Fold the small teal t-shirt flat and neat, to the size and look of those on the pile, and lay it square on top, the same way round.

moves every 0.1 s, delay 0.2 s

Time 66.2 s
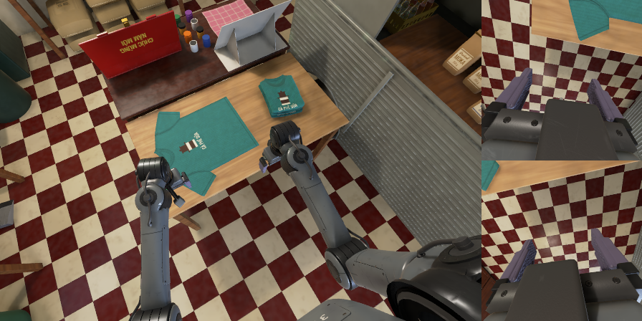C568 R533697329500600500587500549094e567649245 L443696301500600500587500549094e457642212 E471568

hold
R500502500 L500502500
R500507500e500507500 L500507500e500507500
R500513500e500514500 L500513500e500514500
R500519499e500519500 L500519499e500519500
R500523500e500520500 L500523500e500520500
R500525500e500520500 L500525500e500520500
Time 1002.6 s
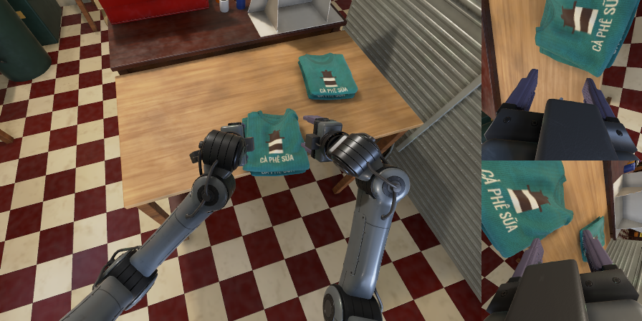C562 R549633346483564575499424564071e564643232 L500634337517578561510560421080e436639251 E505562

R504495491505503499500 L479494487503499501500
R503495491505503499504 L477494487503499500500e474500494
R504496489506503498500 L477495486503499500500e474500493
R505496489506503498500 L476495485503499501506
R505496488505503499500 L475496484503499501500
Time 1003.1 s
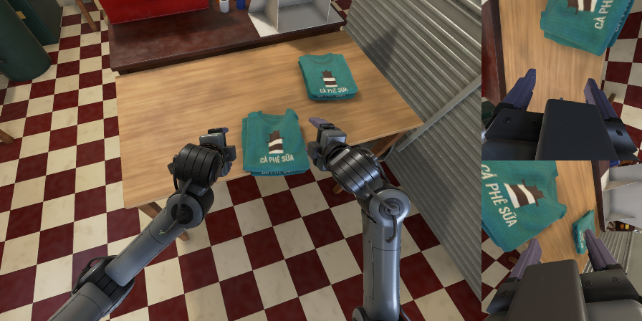C562 R551630341490556582500417556075e580644223 L488631330515574565511564424083e423640247 E505562

R504496488505503499503 L473496484
R504498489505503499500 L474497485502499500500
R505498489505502499500 L477498486503499500504
R504498490504502499500 L479498487502499501500
R503499492503502499500 L481498488502499501500
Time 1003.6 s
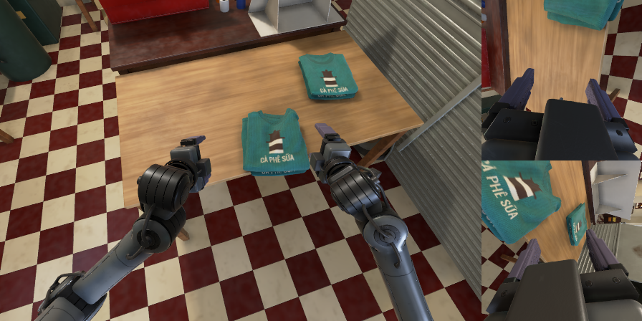C562 R554628335496548588501412548078e599639215 L474628321514571569512568428093e409640237 E505562

R502499494503502499500 L484499491
R502500494503502499500 L487500492501500500500
R503500495 L490500494
R503499497 L493500496
R501500499 L496500498
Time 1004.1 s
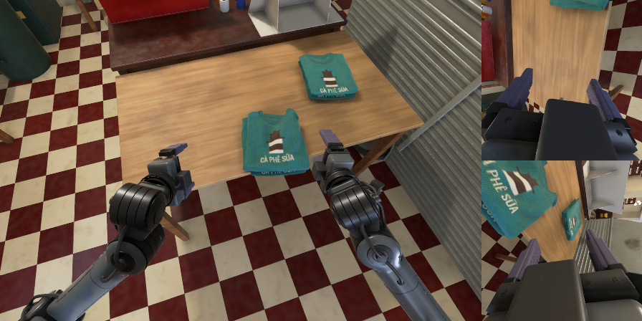C562 R555628330500543590501410543078e608634213 L465628315513569571512570430093e403640229 E505562

hold
R500500500
hold
hold
R501500499501501500500 B500500501
R503500498 B500500504
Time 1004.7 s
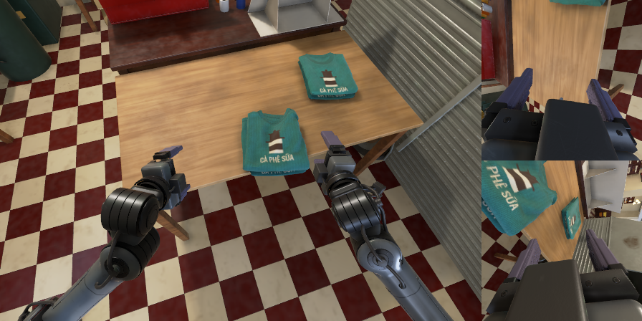C562 R556628330500542591501409542078e608634213 L463628314513569571512570430093e403640228 E505562

R506500497500501500500 B500500507
R509500496500502500500 B500500509
R511500496500502500500 B500500511
R513500495500503500500 B500500513
R515500493500503500500 B500500515
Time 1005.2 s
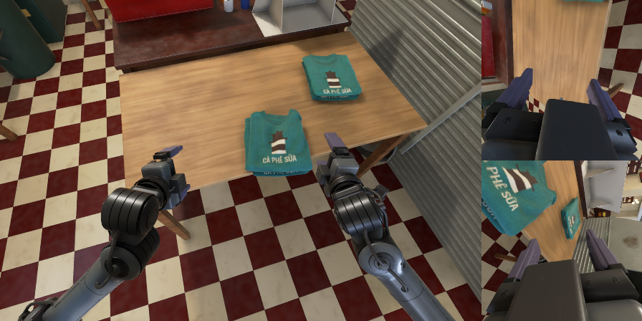C562 R559628328503542591502409542078e611633211 L463628314513569571512570430093e403640228 E505562

R516500492500503500500 B500500517
R517500491500504500500 B500500519
R519500490500505499500 B500500520
R520500490500505500500e508494488 B499500521
R520501489499504500500e507495485 B499500522
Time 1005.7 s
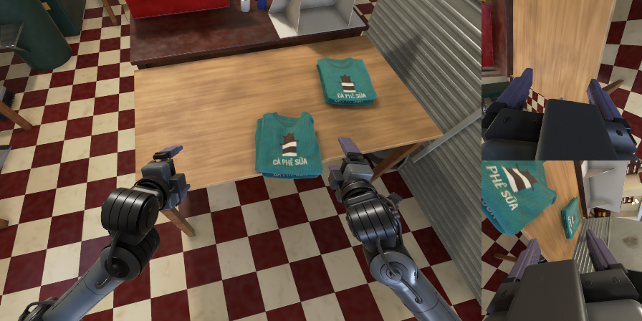C562 R568628324509542590504409541078e616629206 L464628314513569571512570430093e403641227 E505562

R520500488500504500500 B500500522
R520499488500505500500 B500500523
R520499489500505500500 L500500501501499500500 B500500523
R519500488500505500500 B500500522
R518501487500504500500 L499500500 B500500521
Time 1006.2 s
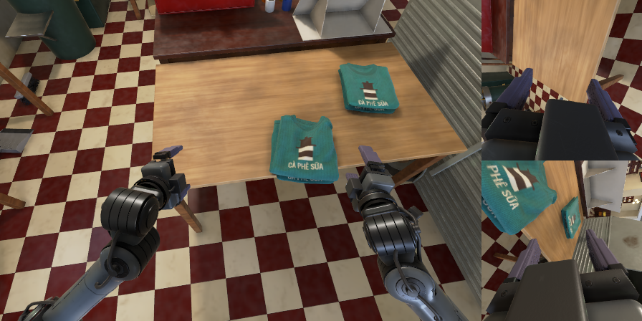C562 R579628317517542589508409541078e621625198 L464628314513569571512570430093e401640227 E505562

R518500488500504500500 B500500520
R517499488500504500500 B500500519
R515500489500504500500 B500500518
R513501490500503500500 B500500516
R512500491500503500500 B500500514
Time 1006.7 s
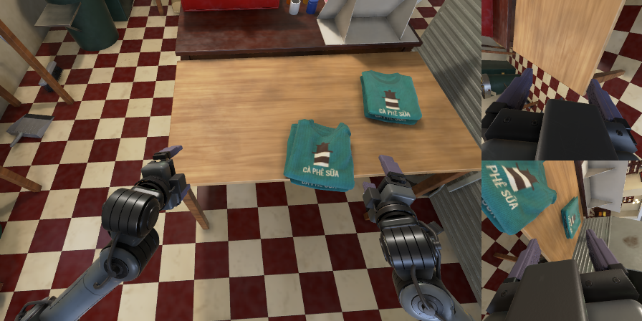C562 R588628310523542588511409540078e626619191 L463628314512569572512571430093e401640228 E505562

R510499493500503500500 B499500512
R508499494 B499500510
R505501495500501499500 B500500508
R504501497500501499500 B500500505
R502499500500501500500
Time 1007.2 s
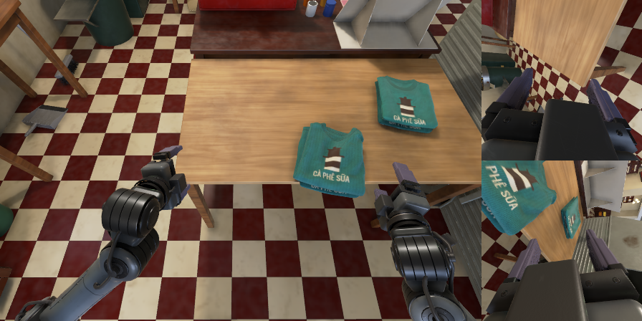C562 R594628306528542587513409540078e628615186 L463628314512569572512571430093e401640228 E505562

hold
hold
hold
R498502499501500500503
R496504498
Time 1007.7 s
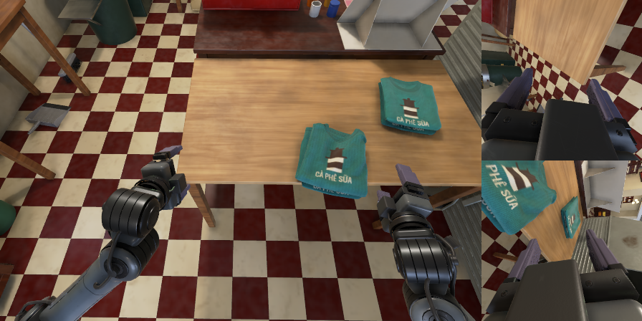C562 R595628306529542586513409540078e628615186 L463628314512569572513571430093e401640228 E505562

R494505497501499499500
R493507496502499499500
R491509494503500499500
R489511494503500499504
R487513494504499499500
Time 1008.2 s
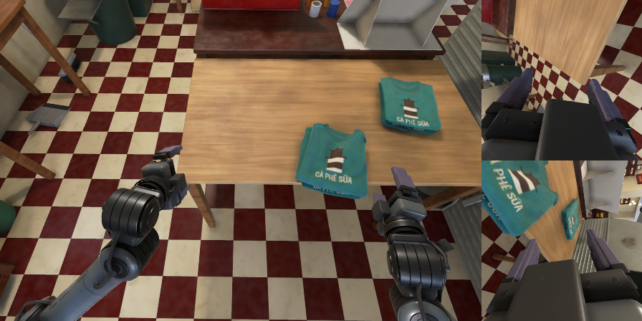C562 R592630304528539588512408537081e622622185 L463628314512569572512571430093e401640228 E505562

R487514493504499499500
R487514493505499499500
R486514495505499499504
R486515495504499498500
R488514496504499498500
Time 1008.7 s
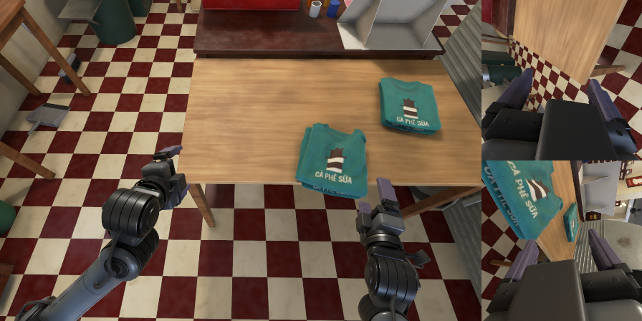C562 R584638300527531591509405530089e613629180 L463628314512569572513571430093e401640229 E505562

R489514497505499499500
R490514497505499499504e494503497
R490513498504499499500
R491512499504499499500
R492513500504499499500
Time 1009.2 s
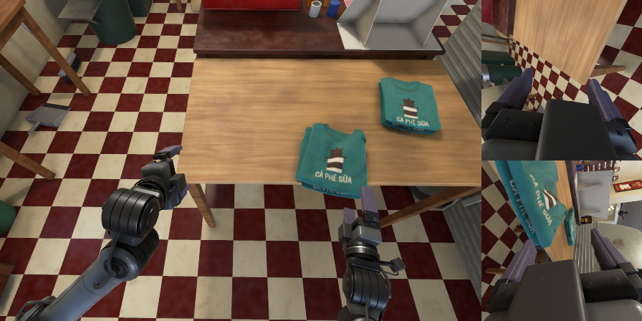C562 R578646298527522594506403522093e608632177 L463628314512569572512571430093e401640228 E505562

R492513500504499499500
R493513501504499499500
R494513501504499499500
R494512502504499499500
R494512503503499499500
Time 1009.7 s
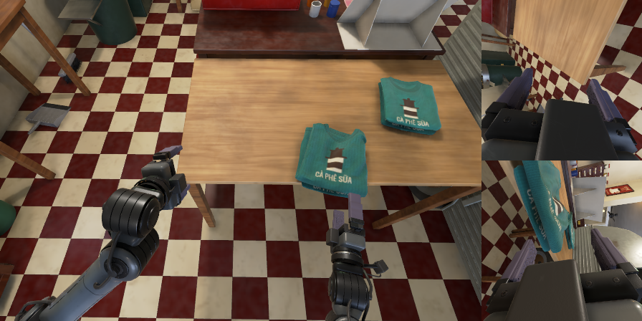C562 R574653299525514596504401514093e604635176 L463628314512569572512571430093e401640228 E505562

R494512504503499499500
R495511504504499499500
R495511505504499499500
R496511505503499499500
R497510505503500499500
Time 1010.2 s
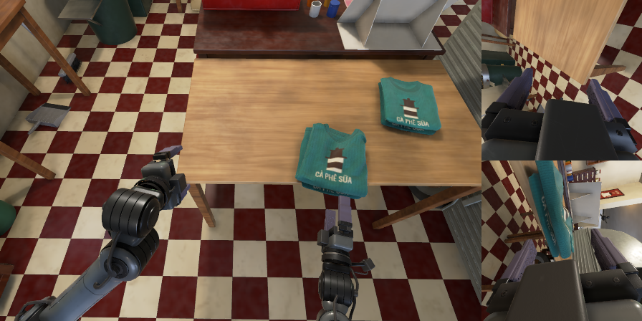C562 R570659300524507597502400507093e600638178 L463628314512569572512571430093e401640228 E505562

R497508506503500499500
R498507505502499500500
R499506504502499500500
R500504503
R500503502
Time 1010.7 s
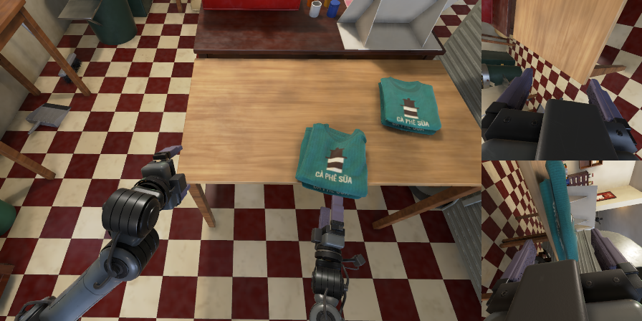C562 R569664303523501597500400501093e597640181 L463628314512569572512571430093e401640228 E505562

hold
hold
hold
R500500502
R501500504
R502500507
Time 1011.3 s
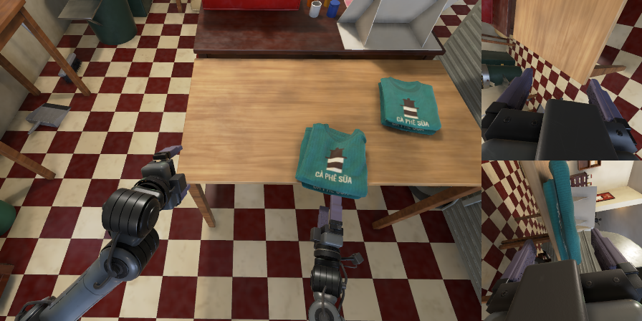C562 R569665304522500597500400500093e596640181 L463628314512569572512571430093e401640228 E505562

R502501510
R502501511
R502501510
R502501510
R502501510
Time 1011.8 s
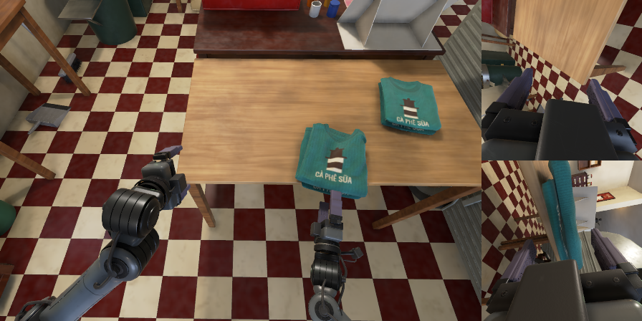C562 R570666309522500597500400500093e595641185 L463628314512569572512571430093e401640228 E505562

R502501510
R503500510
R503500510
R502501510
R502501508
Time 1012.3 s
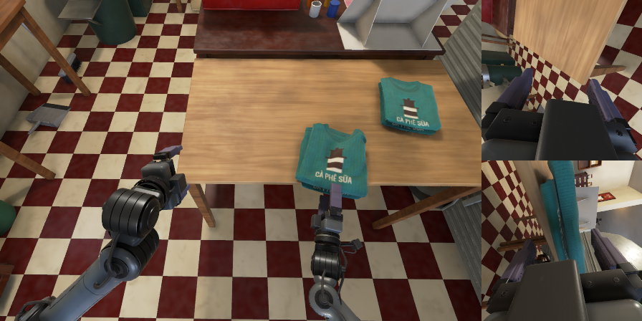C562 R571666314522500597500400500093e595642189 L463628314512569572512571430093e401640228 E505562

R501500505
hold
hold
R500501500501500500487
hold
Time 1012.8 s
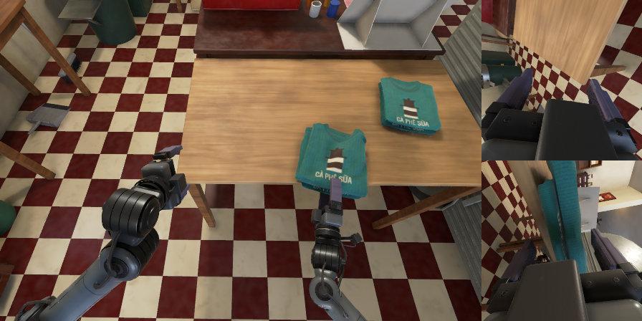C562 R572666317522500597500400500093e594643190 L463628314512569572512571430093e401640228 E505562

R500500500500500500500
hold
hold
hold
R500500500500500500485
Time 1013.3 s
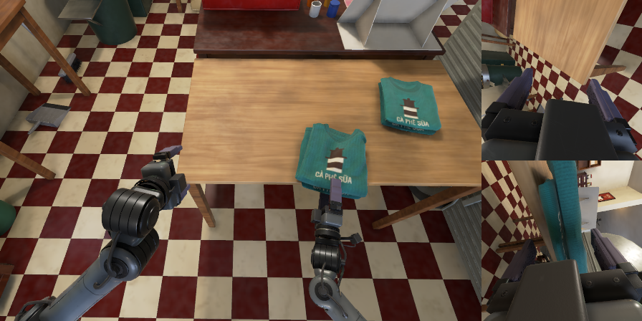C562 R572666317522500597500400500080e594643190 L463628314512569572512571430093e401640228 E505562

hold
hold
hold
R500500500500500500485
hold
